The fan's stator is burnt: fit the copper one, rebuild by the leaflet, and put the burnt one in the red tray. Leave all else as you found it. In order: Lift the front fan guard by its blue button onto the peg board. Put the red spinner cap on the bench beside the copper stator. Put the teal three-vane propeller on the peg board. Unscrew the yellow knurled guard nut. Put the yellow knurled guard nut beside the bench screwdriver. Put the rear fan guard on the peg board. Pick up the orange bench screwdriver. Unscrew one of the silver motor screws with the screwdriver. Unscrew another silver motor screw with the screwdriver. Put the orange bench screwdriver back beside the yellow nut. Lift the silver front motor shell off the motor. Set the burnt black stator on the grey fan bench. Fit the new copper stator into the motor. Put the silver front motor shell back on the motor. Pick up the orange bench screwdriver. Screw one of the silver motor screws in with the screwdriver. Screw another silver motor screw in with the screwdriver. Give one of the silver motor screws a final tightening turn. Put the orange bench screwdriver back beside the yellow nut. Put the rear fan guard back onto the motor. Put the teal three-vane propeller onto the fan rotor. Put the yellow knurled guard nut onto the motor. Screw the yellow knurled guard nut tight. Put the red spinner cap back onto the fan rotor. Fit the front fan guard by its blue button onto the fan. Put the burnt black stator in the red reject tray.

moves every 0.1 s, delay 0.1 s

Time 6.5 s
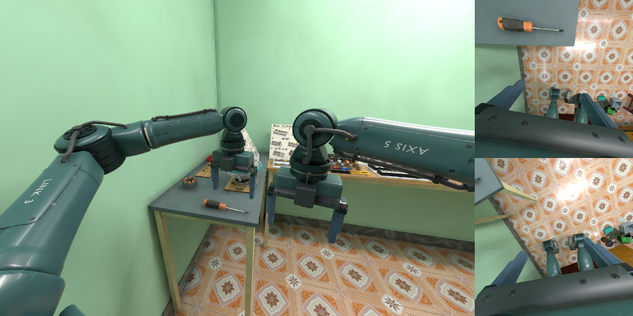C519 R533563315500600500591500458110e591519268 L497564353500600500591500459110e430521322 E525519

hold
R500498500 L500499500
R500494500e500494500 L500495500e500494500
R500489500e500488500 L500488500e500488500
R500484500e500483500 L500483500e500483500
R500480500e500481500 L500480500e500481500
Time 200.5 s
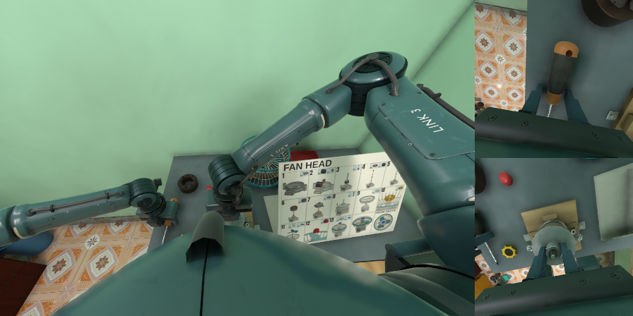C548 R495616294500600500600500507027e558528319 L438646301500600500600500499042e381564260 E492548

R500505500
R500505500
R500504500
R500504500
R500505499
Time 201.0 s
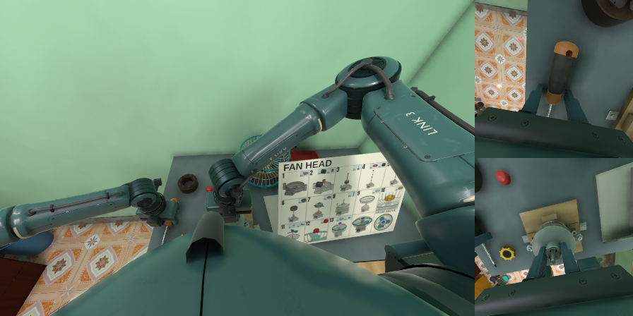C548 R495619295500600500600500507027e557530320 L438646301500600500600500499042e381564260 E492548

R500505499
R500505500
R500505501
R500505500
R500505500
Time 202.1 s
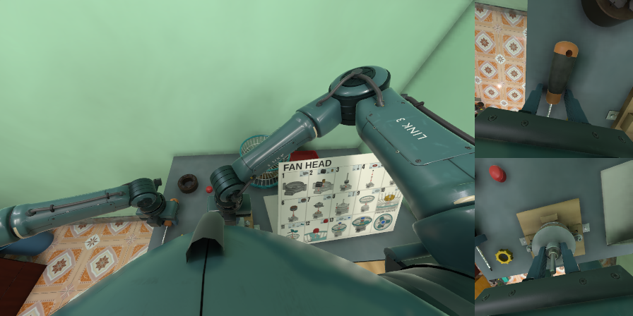C548 R495624294500600500600500507027e557534320 L438646301500600500600500499042e381564260 E492548

hold
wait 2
R500500500500500500525 L500500500500500500460
L500500500500500500460
L500500500500500500460
hold
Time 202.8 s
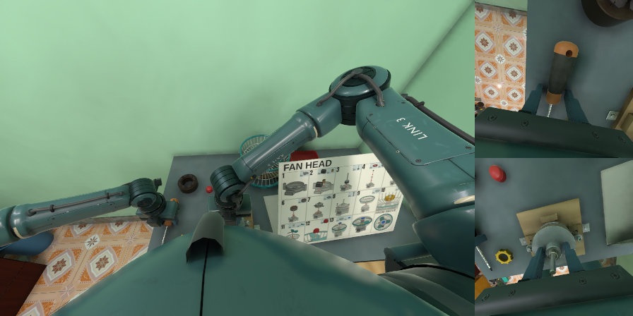C548 R495624294500600500600500507045e557534320 L438646301500600500600500499041e381564260 E492548

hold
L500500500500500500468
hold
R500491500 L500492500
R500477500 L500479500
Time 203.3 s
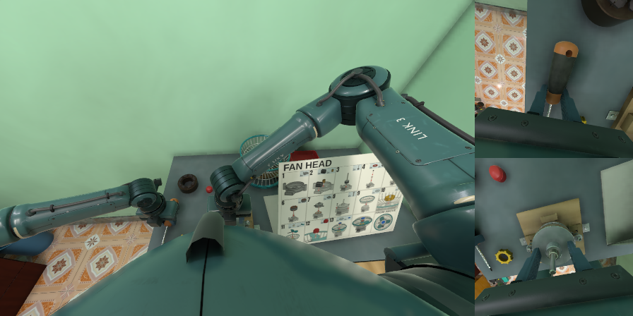C548 R495622294500600500600500507052e557533320 L438644301500600500600500499026e380564260 E492548

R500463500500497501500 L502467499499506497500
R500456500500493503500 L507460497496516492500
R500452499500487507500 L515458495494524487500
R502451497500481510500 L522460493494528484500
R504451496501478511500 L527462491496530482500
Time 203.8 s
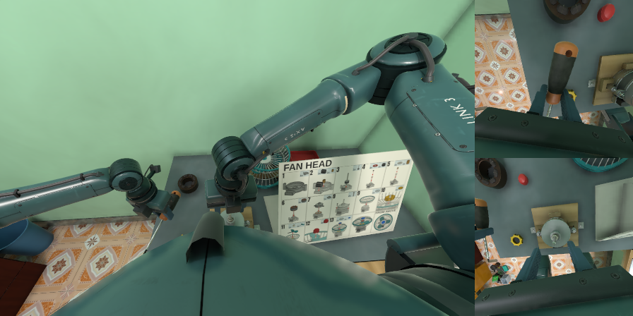C548 R496598294490600500596510526052e569519317 L444623299517598491593481468028e377555259 E492548

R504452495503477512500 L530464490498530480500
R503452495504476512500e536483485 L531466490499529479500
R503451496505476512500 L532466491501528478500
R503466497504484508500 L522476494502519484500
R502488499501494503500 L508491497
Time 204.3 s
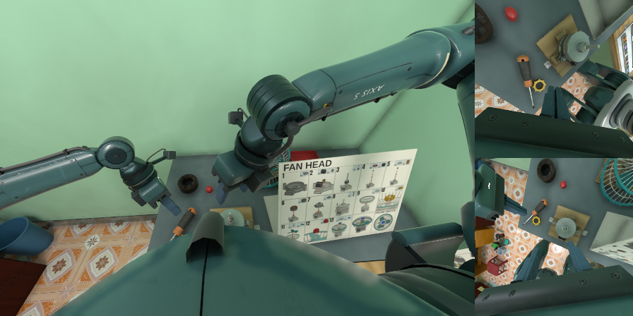C548 R498574292470595499574524563052e587512310 L459606294543587476554454429000e377554261 E492548

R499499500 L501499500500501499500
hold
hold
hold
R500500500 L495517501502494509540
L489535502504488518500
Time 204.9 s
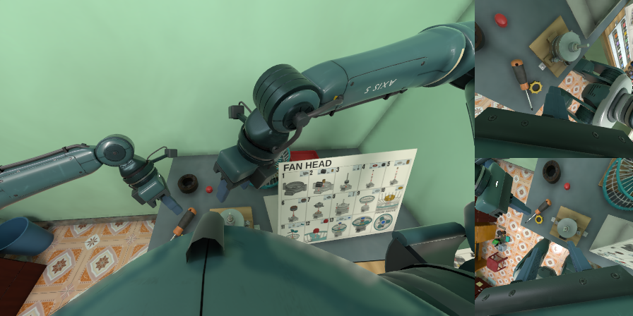C548 R498573291470595498574525563052e587512310 L459606294542588477555455429000e378555261 E492548

L486545503506483523500
L484549504508481524500
L485546504509482522500
L487537503509485518500
L493521502506491511500
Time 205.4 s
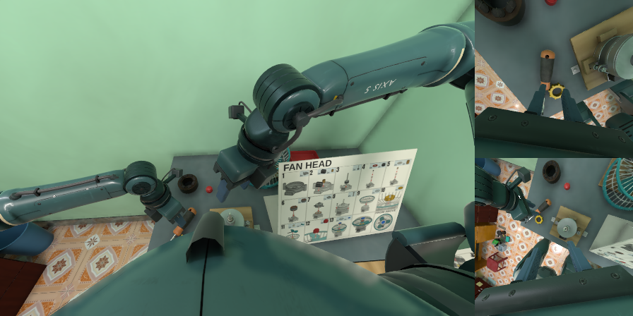C548 R498573291470595498574525563052e587512310 L453629296510599495584489447035e382560265 E492548

hold
hold
hold
hold
L498513500
L498525500
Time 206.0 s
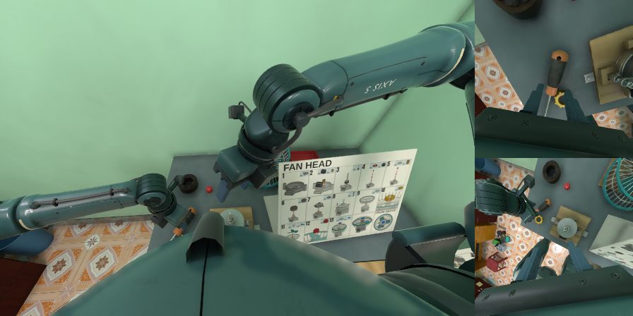C548 R498573291470595498574525563052e587512310 L451634296500600500588500453040e384564266 E492548

L499526499e504508500
L500521499
L500512500
L500504500500499500500
hold
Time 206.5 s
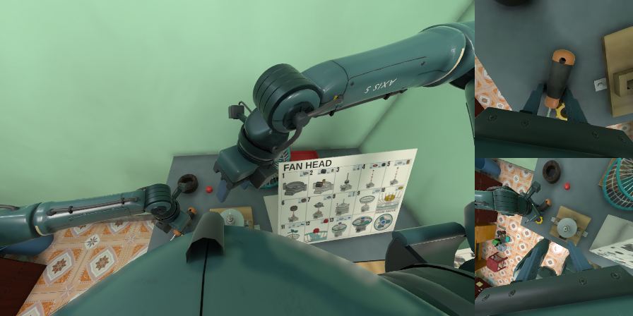C548 R498573291470595498574525563052e587512310 L450645296500600500588500453040e385567266 E492548

hold
L500499500500500500460
hold
hold
hold
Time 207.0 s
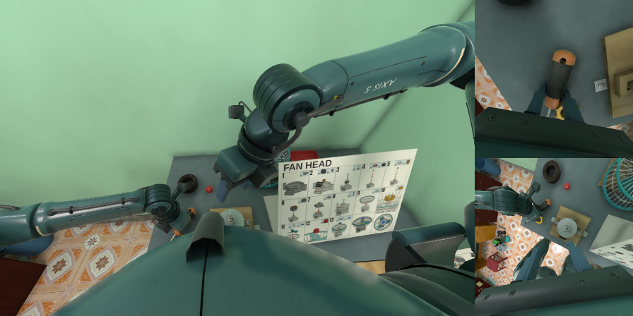C548 R498573291470595498574525563052e587512310 L450645296500600500589500454030e385567266 E492548

hold
hold
L500495500
L500487500
L500478500
L500473500
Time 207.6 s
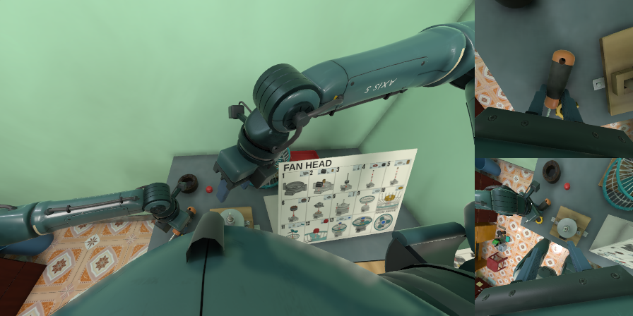C548 R498573291470595498574525563052e587512310 L450641296500600500589500454029e384565265 E492548

L499478500
L500489500
hold
hold
hold
